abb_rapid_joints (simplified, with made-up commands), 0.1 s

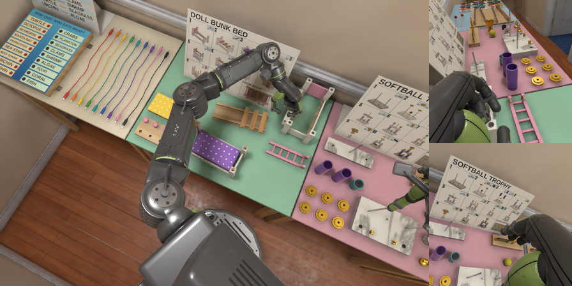R joints 113 38 -76 105 -99 98 -115, 478 -129 1206, 0 0 -100, 100 0 0, 96, tips 15 -12 123, 21 106 124, 4 106 125, -13 107 122, -28 104 102. L joints 68 40 -65 53 123 -85 -45, 528 224 935, -44 -33 -84, -49 87 -9, 10, tips 18 -29 106, 18 -65 108, 6 -43 74, -10 -40 66, -22 -39 59. Torso joints 425. Base. Camera 94 87 1829, 20 24 -95, 75 -66 -1
T_ROB_R: MoveAbsJ [113.2,38.2,-76.4,105.1,-99.3,97.5,-115.0], v10, fine, tool0;
T_ROB_R: g_MoveTo 96.0;
T_ROB_R: Set_thumb [15.0,-12.0,123.1];
T_ROB_R: Set_index [21.1,105.6,124.2];
T_ROB_R: Set_middle [4.0,106.3,125.3];
T_ROB_R: Set_ring [-12.5,106.7,121.6];
T_ROB_R: Set_little [-28.1,104.4,102.2];
T_ROB_L: MoveAbsJ [68.4,40.4,-64.7,52.8,122.5,-85.1,-44.8], v10, fine, tool0;
T_ROB_L: g_MoveTo 10.3;
T_ROB_L: Set_thumb [17.8,-28.9,106.5];
T_ROB_L: Set_index [17.9,-64.9,107.8];
T_ROB_L: Set_middle [6.3,-43.4,73.9];
T_ROB_L: Set_ring [-10.1,-39.8,65.8];
T_ROB_L: Set_little [-21.7,-38.5,59.1];
Set_torso [424.7];
Set_base [0.0,0.0,0.0];

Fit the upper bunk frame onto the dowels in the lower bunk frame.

T_ROB_L: MoveAbsJ [71.8,39.3,-65.3,55.8,114.9,-78.8,-47.6], v300, fine, tool0;
T_ROB_L: g_MoveTo 10.5;
T_ROB_L: Set_thumb [17.7,-28.0,106.4];
T_ROB_L: Set_index [17.9,-64.9,107.7];
T_ROB_L: Set_middle [6.3,-43.5,74.0];
T_ROB_L: Set_ring [-10.1,-39.8,65.6];
T_ROB_L: Set_little [-21.3,-38.9,58.3];
Set_base [0.0,0.1,0.0];
